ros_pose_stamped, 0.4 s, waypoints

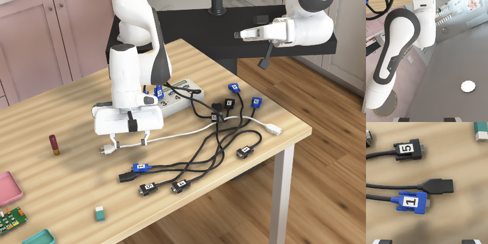R 921 -292 877, 48 1 -88, 24 -96 12, 66. L 702 49 1097, 22 -97 12, 82 25 51, 32. Camera 2045 -57 1852, -78 -5 -63, -2 100 -6
right_pose: {position: {x: 0.9209, y: -0.2921, z: 0.8767}, orientation: {x: 0.960, y: 0.130, z: 0.248, w: 0.028}}
right_gripper: {position: 0.0659}
left_pose: {position: {x: 0.7023, y: 0.0487, z: 1.0973}, orientation: {x: 0.537, y: 0.390, z: -0.294, w: 0.688}}
left_gripper: {position: 0.0315}

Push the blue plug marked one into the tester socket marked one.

right_pose: {position: {x: 0.9416, y: -0.2718, z: 0.8472}, orientation: {x: 0.955, y: 0.133, z: 0.264, w: -0.038}}
left_pose: {position: {x: 0.7023, y: 0.0486, z: 1.0974}, orientation: {x: 0.538, y: 0.389, z: -0.295, w: 0.688}}
